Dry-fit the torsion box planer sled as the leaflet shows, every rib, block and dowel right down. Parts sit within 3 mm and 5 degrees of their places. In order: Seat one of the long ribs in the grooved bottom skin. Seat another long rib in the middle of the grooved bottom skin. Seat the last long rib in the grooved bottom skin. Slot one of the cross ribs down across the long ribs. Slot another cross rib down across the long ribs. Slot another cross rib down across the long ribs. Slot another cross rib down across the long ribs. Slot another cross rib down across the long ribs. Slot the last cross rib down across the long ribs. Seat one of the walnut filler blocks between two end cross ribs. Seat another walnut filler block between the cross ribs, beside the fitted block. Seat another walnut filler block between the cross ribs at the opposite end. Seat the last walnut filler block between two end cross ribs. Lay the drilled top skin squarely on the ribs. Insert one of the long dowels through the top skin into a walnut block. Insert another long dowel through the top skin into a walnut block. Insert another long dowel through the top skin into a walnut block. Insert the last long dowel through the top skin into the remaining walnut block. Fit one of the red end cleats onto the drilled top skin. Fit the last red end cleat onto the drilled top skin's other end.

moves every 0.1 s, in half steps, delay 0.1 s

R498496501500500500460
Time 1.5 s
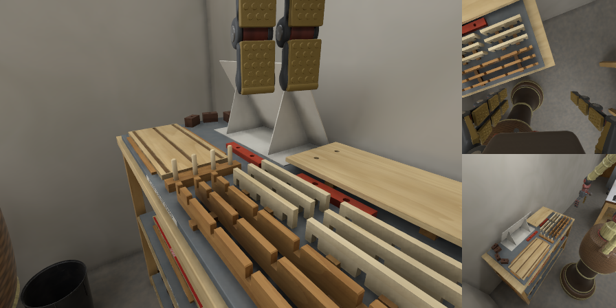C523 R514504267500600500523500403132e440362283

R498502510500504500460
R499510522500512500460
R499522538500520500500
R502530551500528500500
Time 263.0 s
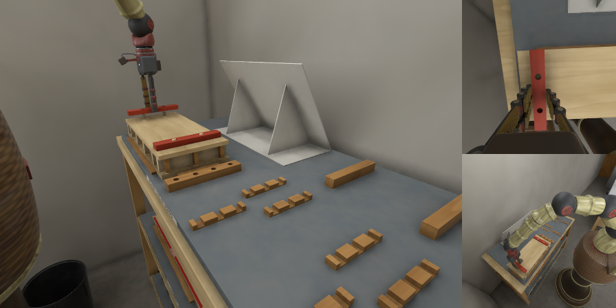C523 R429546490499600499551500414029e405405416

R500512496
R500516496
R500516496
R503516497
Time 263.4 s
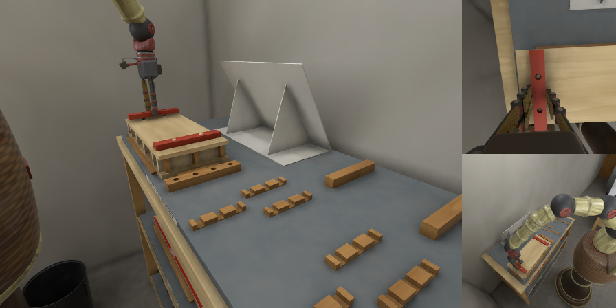C523 R429549490499600499551500414029e405407417

R501508497
hold
hold
R500500496500500500517
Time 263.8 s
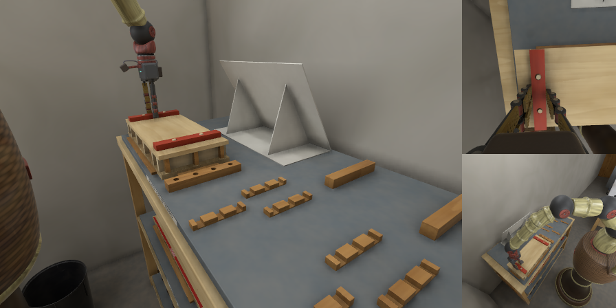C523 R429551490499600499551500414029e406409417

hold
hold
hold
hold
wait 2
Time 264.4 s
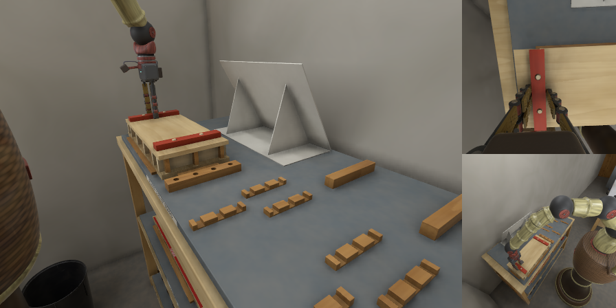C523 R429552489499600499551500414037e406409417

hold
hold
hold
R499474498
R498448496
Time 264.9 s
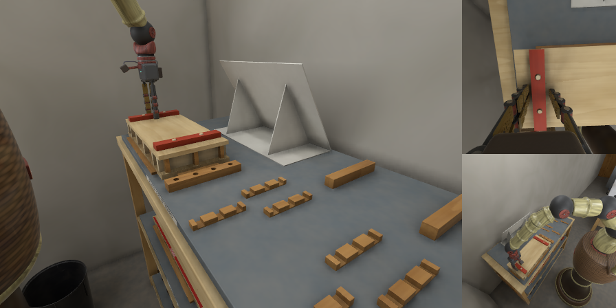C523 R429552489499600499551500414046e406409417

R490418491
R474404481500500500524
R452406469
R434418459
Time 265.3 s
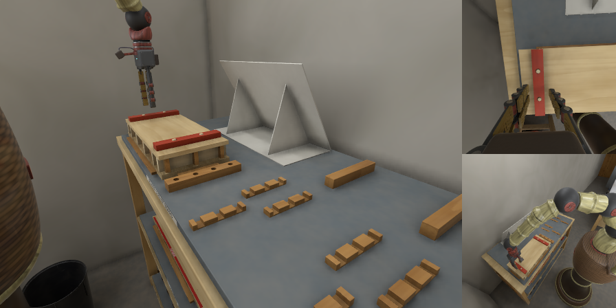C523 R427538488499600500551500414046e403398412

R426432454
R429440457
R446454465
R466466476
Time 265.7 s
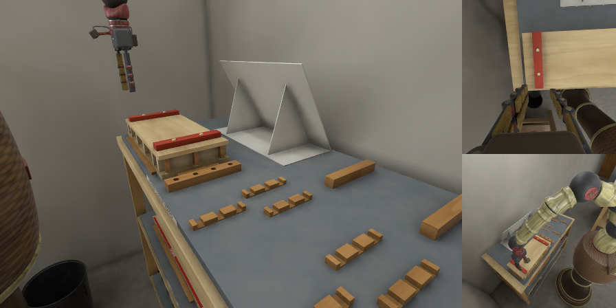C523 R413523480500600500551500414055e394383403

R483484486
hold
R498498496
hold
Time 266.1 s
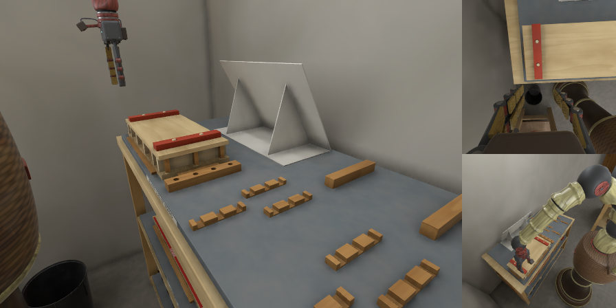C523 R408519477499600499551500414070e392380400

hold
hold
R500494496
R500494496
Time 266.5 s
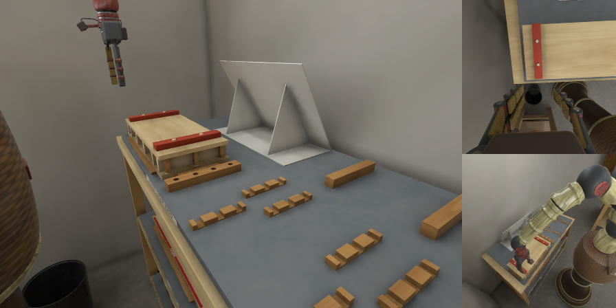C523 R408519477499600499551500414070e392380400

hold
hold
hold
hold
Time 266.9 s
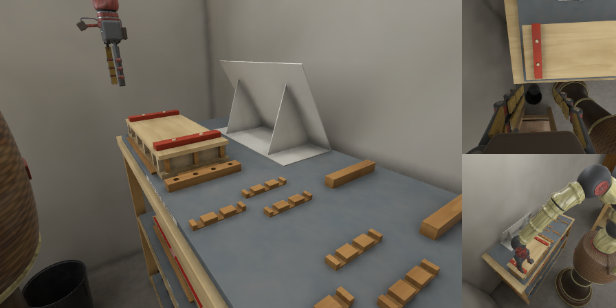C523 R408519476499600499551500414070e392380399

hold
hold
hold
hold
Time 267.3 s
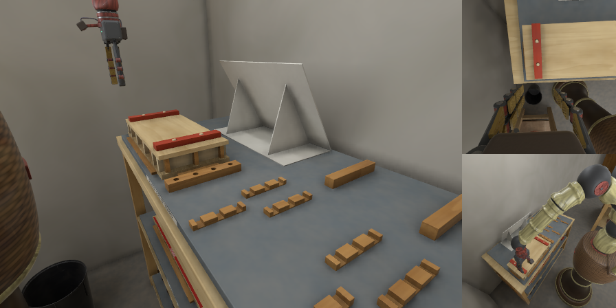C523 R408519476499600499551500414070e392380399

done
